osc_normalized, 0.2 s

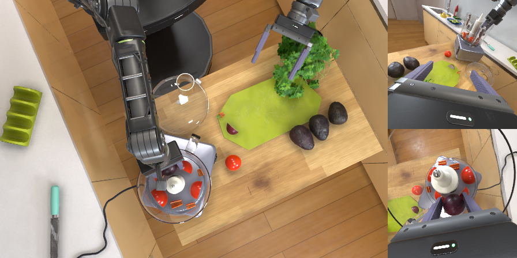R 680 -192 207, 26 0 -97, 1 -100 0, 58. L 532 220 216, 56 -67 -48, -75 -66 7, 110. Camera 706 -123 1179, -11 5 -99, 42 91 0

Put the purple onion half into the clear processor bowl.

[0.000, 0.000, 0.000, 0.000, 0.000, 0.000, -0.28, 0.000, 0.000, 0.000, 0.000, 0.000, 0.000, -0.45]
